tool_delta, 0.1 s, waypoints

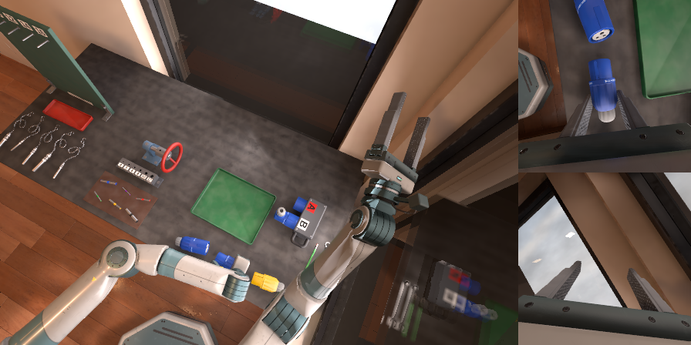R 330 522 368, 36 -28 89, 76 64 -11, 98. L -82 1167 114, -9 95 31, 43 -24 87, 51. Camera 1199, 1 92 40, 100 -1 0

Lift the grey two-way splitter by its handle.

R472517491498491495500 L509509468501503487490
